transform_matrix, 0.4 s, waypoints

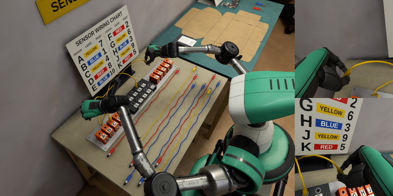R 701 -114 1041, 33 16 -93, 80 -58 19, 1, tips 17 36 125, 16 58 126, 6 45 63, -10 43 55, -22 42 50. L 715 316 1042, 31 -7 -95, -82 -53 -22, 1, tips 14 -35 124, 16 -58 125, 6 -45 63, -10 -43 56, -22 -42 51. Base. Camera 224 624 1805, 34 -53 -78, -83 -55 2
right matrix: 0.505 0.796 0.333 0.701 0.803 -0.575 0.157 -0.114 0.317 0.188 -0.930 1.041; gripper: 0.001; thumb: 0.017 0.036 0.125; index: 0.016 0.058 0.126; middle: 0.006 0.045 0.063; ring: -0.010 0.043 0.055; little: -0.022 0.042 0.050
left matrix: 0.491 -0.816 0.307 0.715 -0.842 -0.534 -0.074 0.316 0.224 -0.222 -0.949 1.042; gripper: 0.001; thumb: 0.014 -0.035 0.124; index: 0.016 -0.058 0.125; middle: 0.006 -0.045 0.063; ring: -0.010 -0.043 0.056; little: -0.022 -0.042 0.051
base: 0.000 0.000 0.000

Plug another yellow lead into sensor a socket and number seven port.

right matrix: 0.529 0.649 0.547 0.672 0.522 -0.757 0.393 -0.019 0.669 0.078 -0.739 1.038; gripper: 0.000; thumb: 0.017 0.046 0.121; index: 0.017 0.047 0.122; ring: -0.011 0.043 0.056; little: -0.022 0.042 0.051
left matrix: 0.553 -0.666 0.502 0.690 -0.591 -0.737 -0.327 0.328 0.587 -0.116 -0.801 1.039; gripper: 0.000; thumb: 0.016 -0.046 0.120; index: 0.018 -0.047 0.121; ring: -0.010 -0.043 0.055; little: -0.021 -0.041 0.051
